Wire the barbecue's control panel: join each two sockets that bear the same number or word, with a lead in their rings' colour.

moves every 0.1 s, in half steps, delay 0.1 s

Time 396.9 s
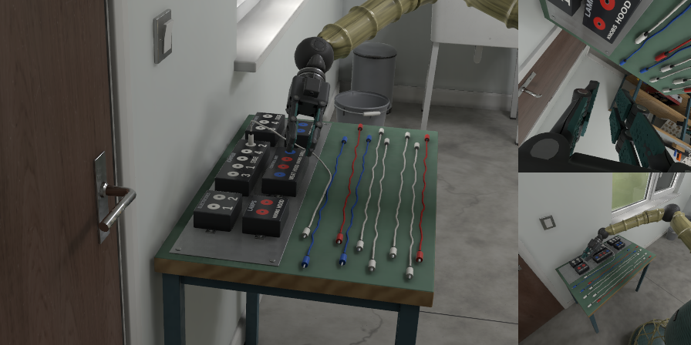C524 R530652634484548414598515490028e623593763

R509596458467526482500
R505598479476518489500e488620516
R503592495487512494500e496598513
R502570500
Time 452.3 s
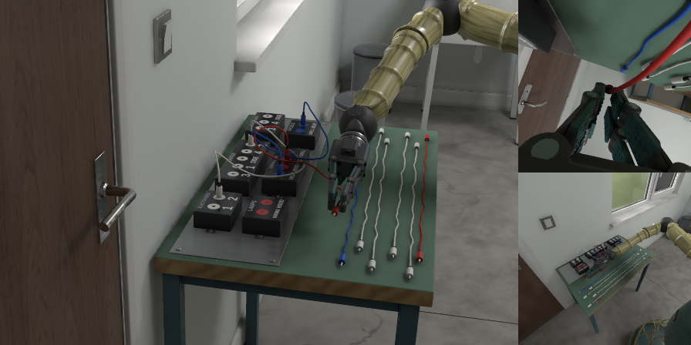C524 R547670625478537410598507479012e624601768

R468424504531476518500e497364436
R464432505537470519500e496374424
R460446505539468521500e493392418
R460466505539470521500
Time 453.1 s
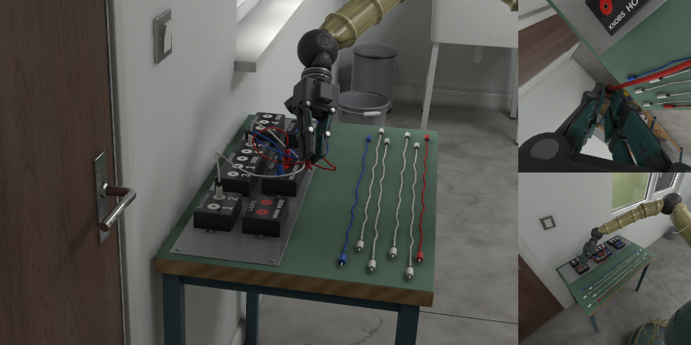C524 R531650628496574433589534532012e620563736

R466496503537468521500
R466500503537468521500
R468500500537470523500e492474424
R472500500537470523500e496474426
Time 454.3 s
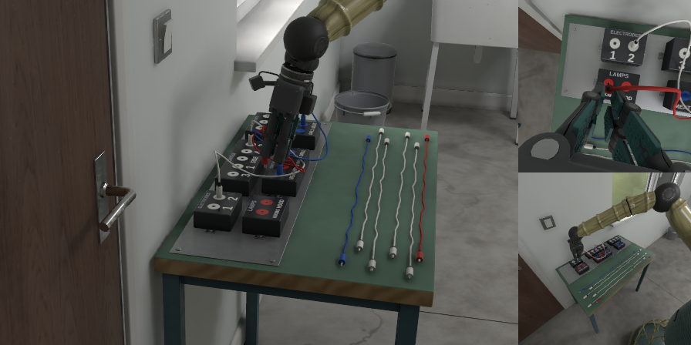C524 R514654630475597501528506596012e619548690

R503580495513488508500e485518462
R504574497
R502556500
R502534500500500500500
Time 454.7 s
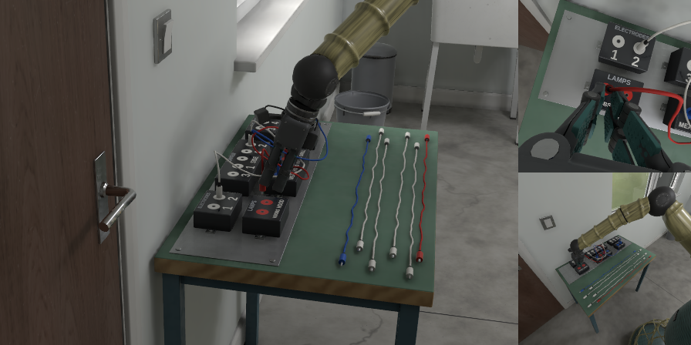C524 R515670630469595507521500598012e616552684

R502514498
hold
R500500500
hold
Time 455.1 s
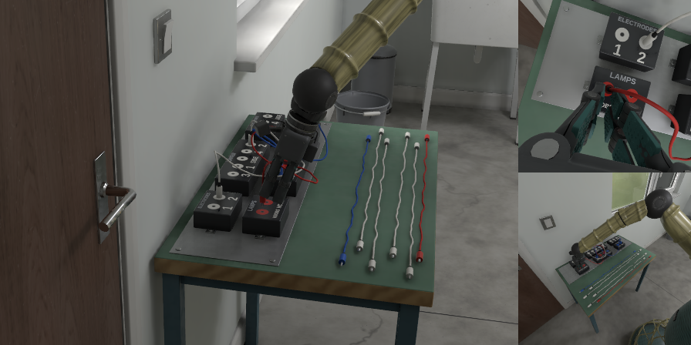C524 R515673629469595507521500598012e616553683

hold
hold
R500502502502500500500
R500504502
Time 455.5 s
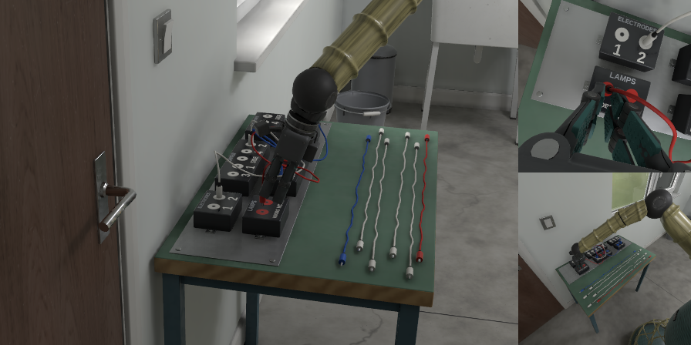C524 R515673629469595507521500598012e616553683

R502510502502500502500
R502516502
R500520500
R500524500
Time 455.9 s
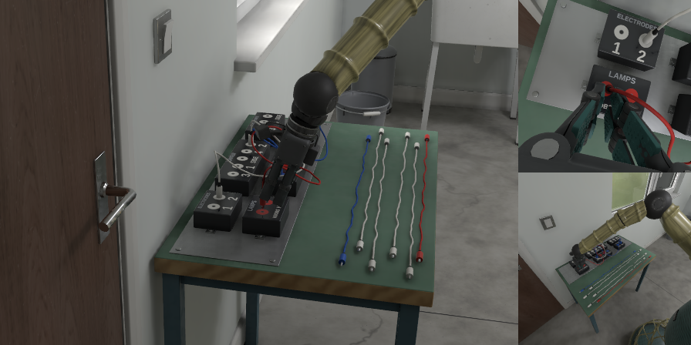C524 R515676630469595508521498598012e615554681

R500524500
R500524500e492514497
R500526500e490516499
R500528500e490516501
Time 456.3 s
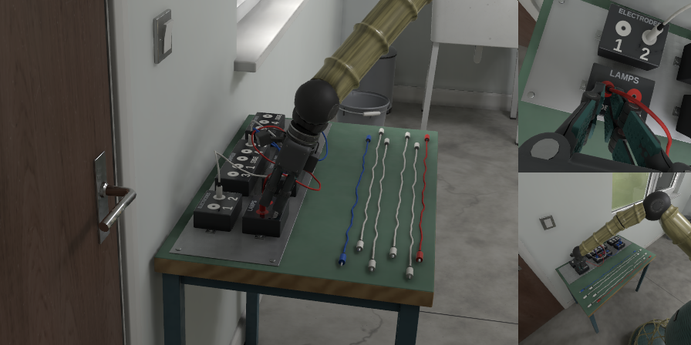C524 R515679630468594508521499598012e615555680

hold
hold
R500518500
R500512500
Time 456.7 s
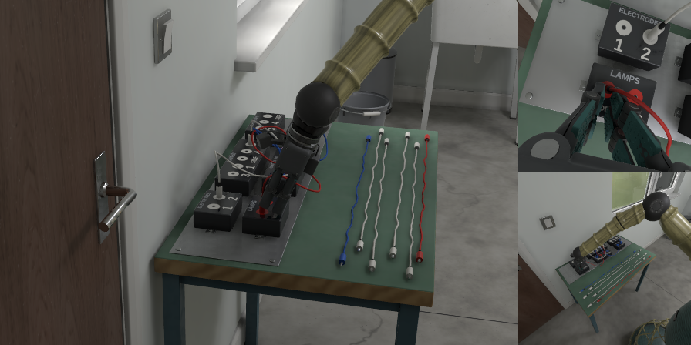C524 R515679630467594508521499598012e615555680

R500506500
R500498500
hold
hold
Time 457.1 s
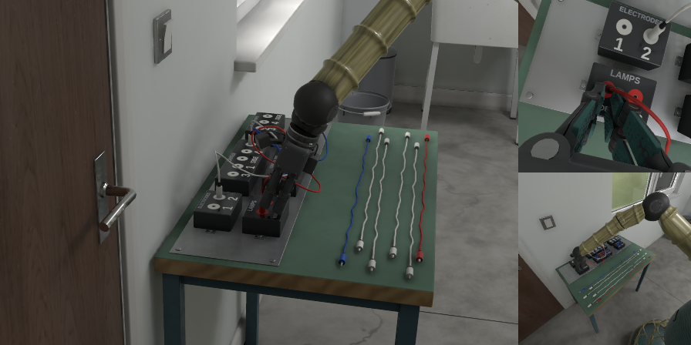C524 R515679630469595508521498598012e615555681

R502498500500500500516
hold
hold
hold
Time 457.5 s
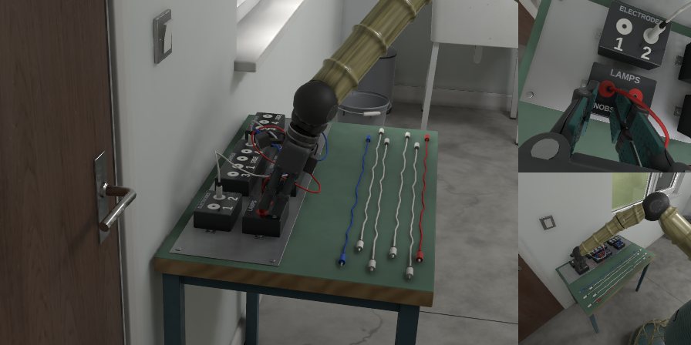C524 R515679630469595508521498598028e615555681

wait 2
R504482499
R510460499
R516434496e524464513
R522420495e529460520
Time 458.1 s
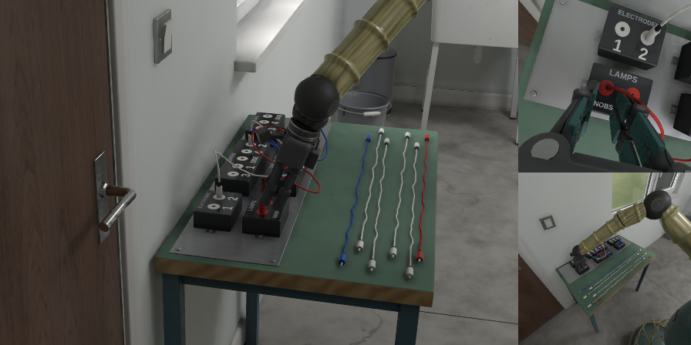C524 R516673630469595508521499598028e618550682

R522412495493506495500
R519414493485512490500
R518432487476520483500
R520456481469526478500
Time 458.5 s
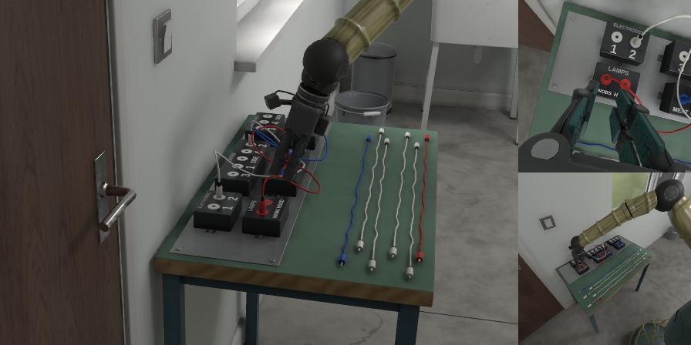C524 R521655628473596503527505596028e623544691

R521478477465530477500
R523488475462530475500e485528565
R525492472460530475500e483532567
R527496472460532475500e487532564
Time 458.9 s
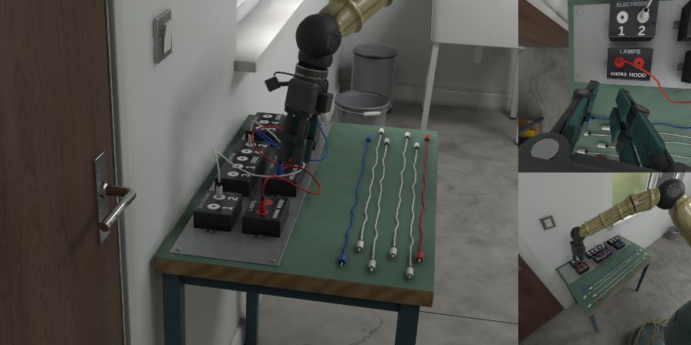C524 R526649623489598481549522584028e621548703

R528496470462532475500e488530562
R528494470462532475500
R528494470460532475500
R530498472460530475500
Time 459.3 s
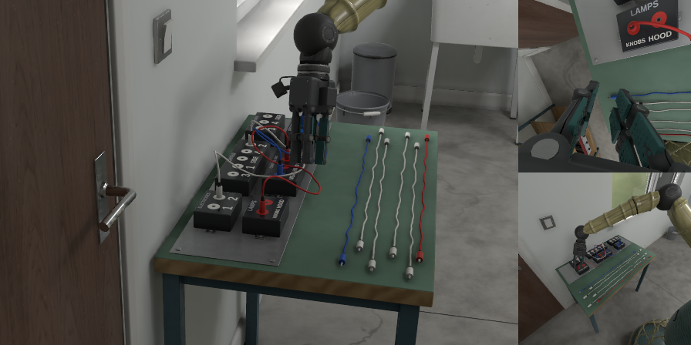C524 R532648616498590457572531562028e619554716

R529496474460530475500
R529498474460532475500
R531498474460532475500
R529500476460532475500
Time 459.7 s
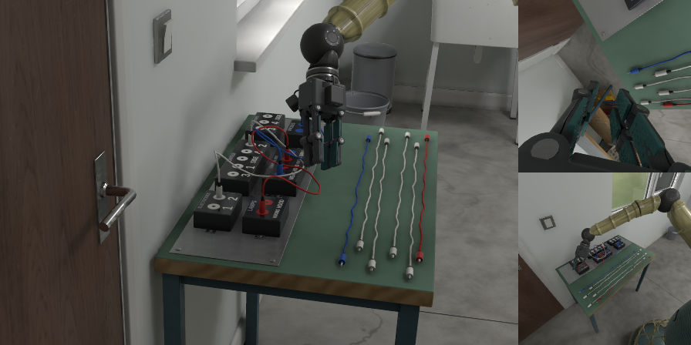C524 R539647611500574433589530533028e619562730

R529510476461532477500
R529522476461530477500
R527542478460530475500
R524562483462530475500
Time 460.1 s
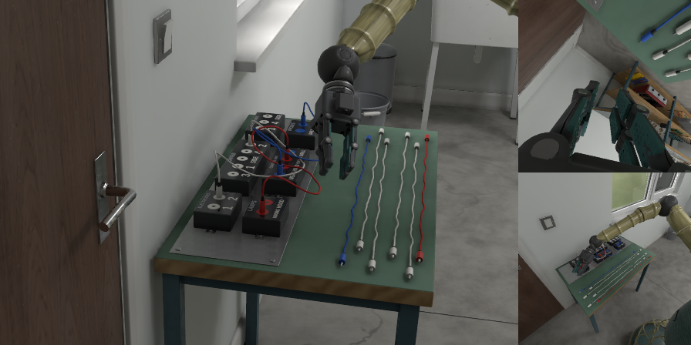C524 R545649605493553415598519504028e617578744

R519580489465528479500
R514590496469524482500e485656552
R506596499480518487500e491636538
R502592500489510493500e493614521
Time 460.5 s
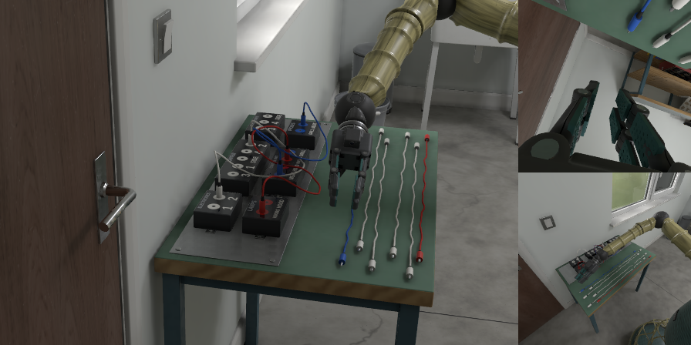C524 R548666603483534408598503483028e614607755

R500570500
R500548502
R502524500
hold
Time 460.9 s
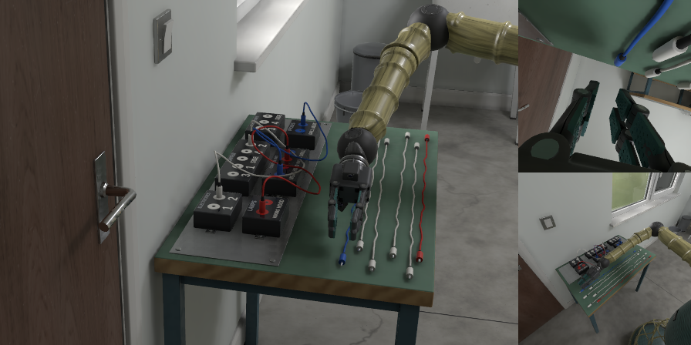C524 R548680603481531407598500480028e613619756

hold
R502504500500500498492
R502508500
R504516497
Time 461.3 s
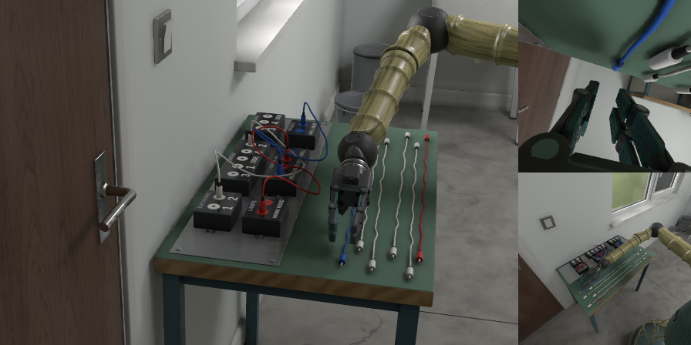C524 R549681603481531407598500480028e613620756

R504520497500498500500
R504522497
R502524498
R502524498
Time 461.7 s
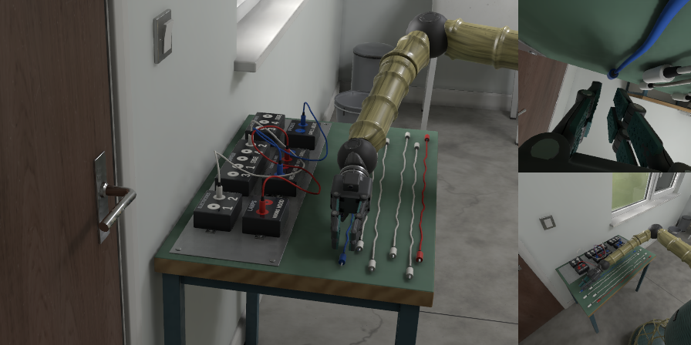C524 R549685603482531407598500481020e612624755

R500522500
R498514500
R500510500
hold
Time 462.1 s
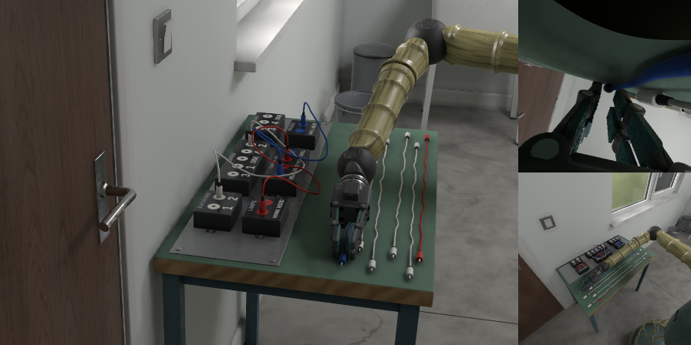C524 R549689603482531407598500481020e612627755

hold
R502502500500500500490
R502502500500500500490
R500502500500500500484
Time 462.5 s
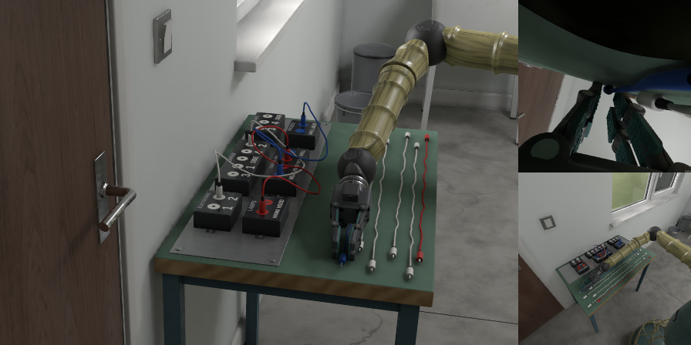C524 R550690603482531407598500481012e612627755

hold
hold
hold
R498484500
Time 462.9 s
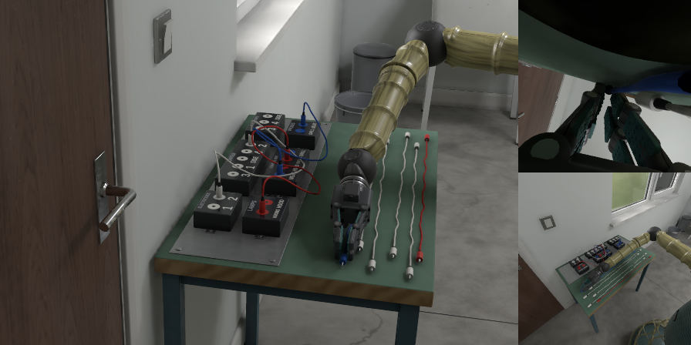C524 R550690603482531407598500481012e612628756

R498462500
R498432502504496501500
R497412508509492505500
R494410527515488510500e516374498
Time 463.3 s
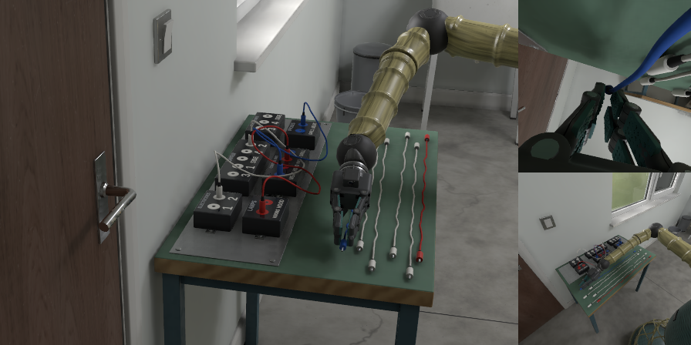C524 R549677604484533407599502483012e613613755

R490416546520484511500
R487422564522480513500
R482424579526478517500
R478434594531474520500
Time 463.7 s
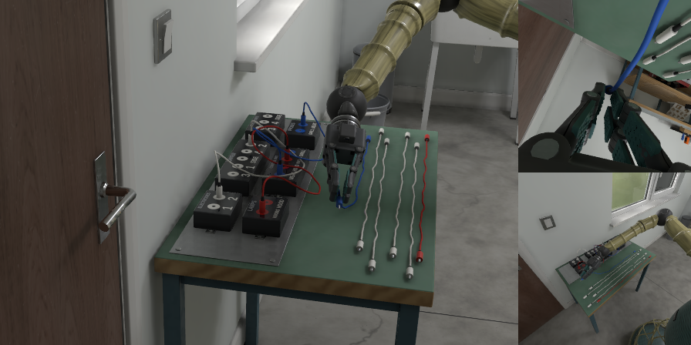C524 R546659617492546412599514498012e620586755

R478446606535472521500
R477464612537470523500e540418495
R477478616537470523500e534438495
R478488618537470523500e527450494
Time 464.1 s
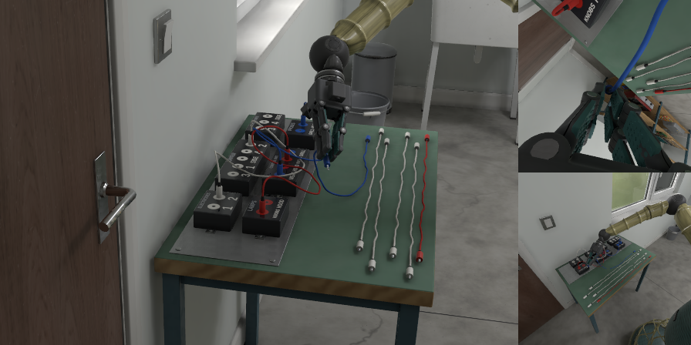C524 R541651641500566425593528524012e629568754

R477492616539468523500e525456495
R479494614540468525500
R481496614538470525500
R485498613537470523500
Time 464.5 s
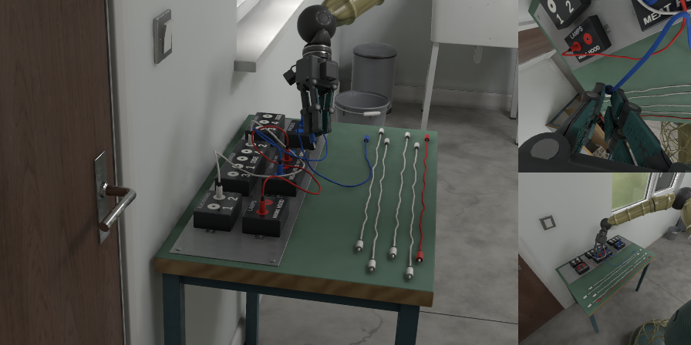C524 R537649667500584446578534553012e635559755

R485498611539470523500e524468497
R484500607539468523500e522472499
R486500603539468523500e524472499
R489500598538470525500e526470498
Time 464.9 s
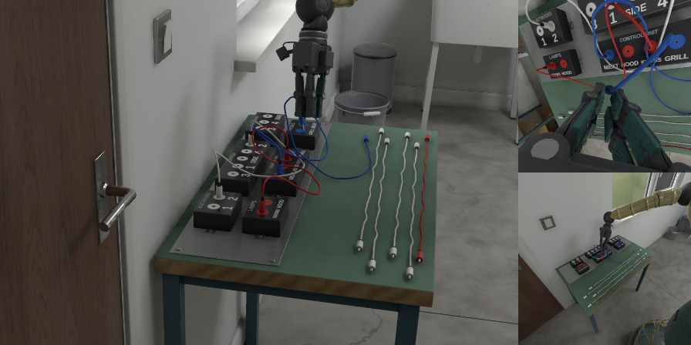C524 R534648690494595470557528577012e640553755

R491502594538470525500e528470498
R493508586538470525500e526470497
R496524573539470523500e519472491
R497542553535472521500
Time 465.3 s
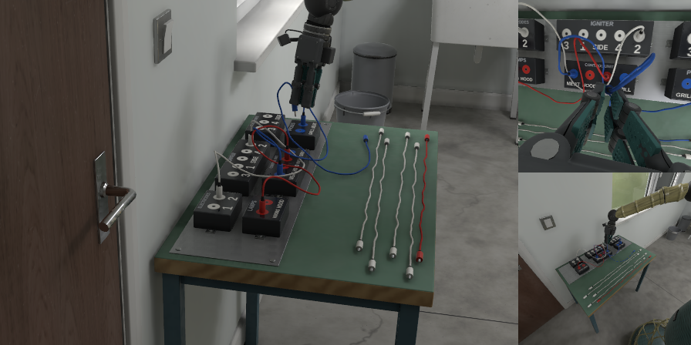C524 R532651709481598494534513593012e646547755

R499562524529476518500
R503574506522482513500
R504578497513490508500e474504471
R503570495
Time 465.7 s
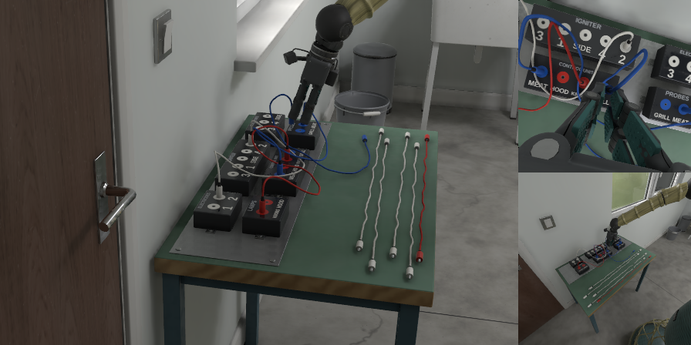C524 R532665712471595506521500598012e643545749

R502554500
R500530498
R502512498
R502502498
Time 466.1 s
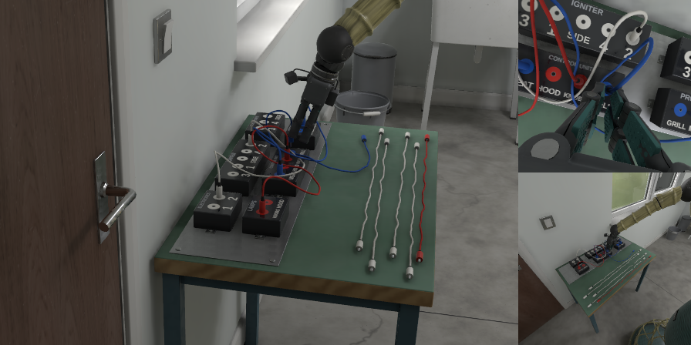C524 R532673713470595506521500598012e639547747

hold
hold
R500502500
R498504500
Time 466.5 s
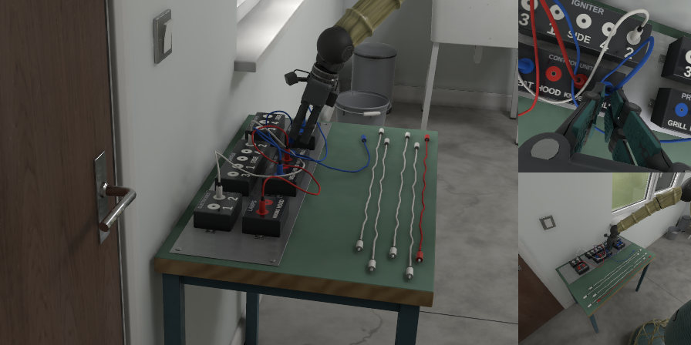C524 R532673712470595506521500598012e639547747

R498512500
R500518500
R500522500
R500524500
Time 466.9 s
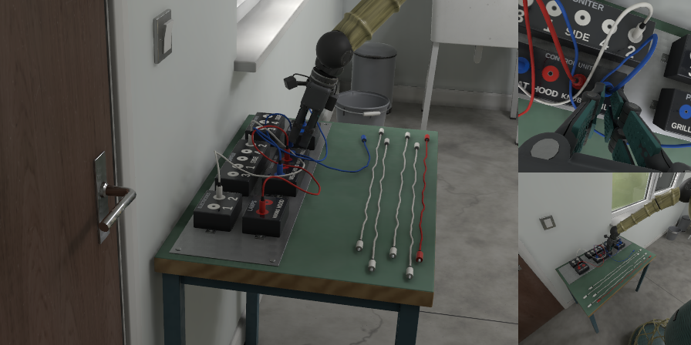C524 R532677713470595506521500598012e637549746

R500524500
R500526500e490510497
R500524500e490512499
R500522500e490510499
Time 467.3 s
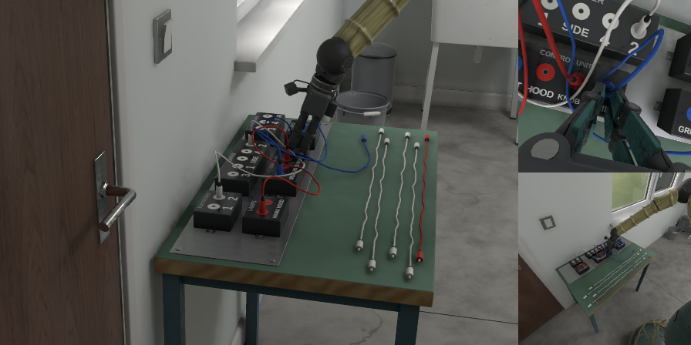C524 R532679713469595506521500598012e636549745

R500522500e490512501
Re490514503
R500518500
R500512500499498496500
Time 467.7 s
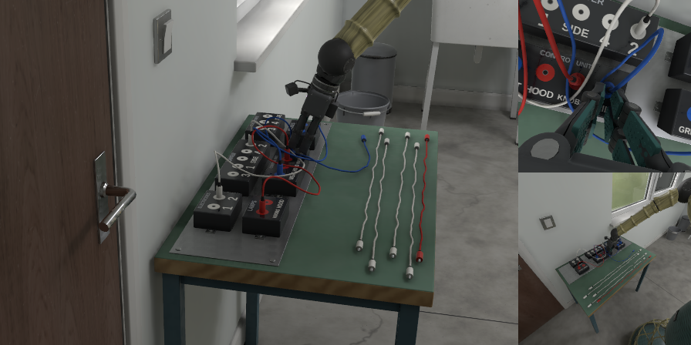C524 R532679713468595507521500598012e636549745

R500504500
R500498500
hold
R500498498
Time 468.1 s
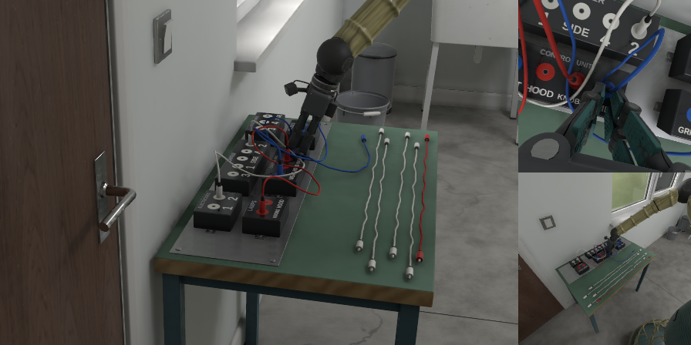C524 R532679713470595506520500598012e636549746

hold
hold
R500498498500500500516
hold
